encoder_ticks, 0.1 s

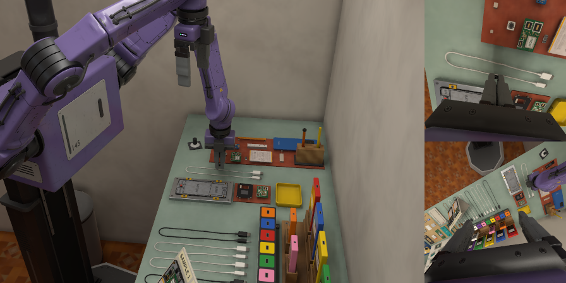R joints 143 -2 76 58 93 134 -169, 420 60 493, 0 0 -100, 0 100 0, 94. L joints 143 21 -2 125 -41 -25 -36, 391 302 48, 0 1 -100, 96 29 0, 7. Torso joints 748. Base. Camera 837 -819 955, -32 76 -56, 92 39 0
3672,2026,2910,2711,3111,3571,130,94,3671,2288,2025,3472,1582,1765,1636,7,748,0,0,2048

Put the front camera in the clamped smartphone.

3672,2026,2911,2712,3111,3570,131,94,3605,2218,2140,3391,1651,1721,1695,5,748,0,0,2048
